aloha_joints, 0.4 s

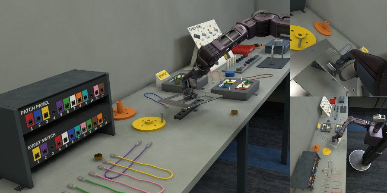R joints 101 6 -114 83 66 -68 95, 575 60 89, -1 0 -100, 99 -14 -1, 6, tips 13 29 104, 20 49 105, 3 48 106, -9 35 47, -18 35 43. Torso joints 643. Base. Camera -162 1136 529, 64 -70 -32, -75 -66 -8
[1.771, 0.098, -1.988, 1.452, 1.144, -1.186, 1.661, 0.08, 0.013, 0.029, 0.104, 0.020, 0.049, 0.105, 0.003, 0.048, 0.106, -0.009, 0.035, 0.047, -0.018, 0.035, 0.043, 0.643, 0.000, 0.000, 0.000]

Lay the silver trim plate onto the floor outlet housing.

[1.776, 0.101, -1.987, 1.462, 1.143, -1.190, 1.667, 0.00, 0.014, 0.052, 0.094, 0.018, 0.037, 0.100, 0.004, 0.036, 0.098, -0.009, 0.035, 0.047, -0.018, 0.035, 0.043, 0.643, 0.056, -0.066, -0.228]
